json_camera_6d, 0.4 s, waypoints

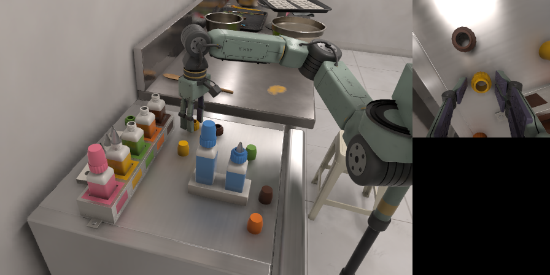R -38 -51 944, -4 81 58, -60 44 -67, 50. Base. Camera 538, 5 -81 -58
{"arm": {"position": [-0.038, -0.051, 0.944], "rotation": [0.799, 0.379, -0.466, -0.599, 0.445, -0.666], "gripper": 0.050}, "base": [0.000, 0.000, 0.000]}

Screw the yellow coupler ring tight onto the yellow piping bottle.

{"arm": {"position": [-0.038, -0.048, 0.947], "rotation": [0.799, 0.379, -0.466, -0.599, 0.444, -0.666], "gripper": 0.027}, "base": [0.000, 0.000, 0.000]}
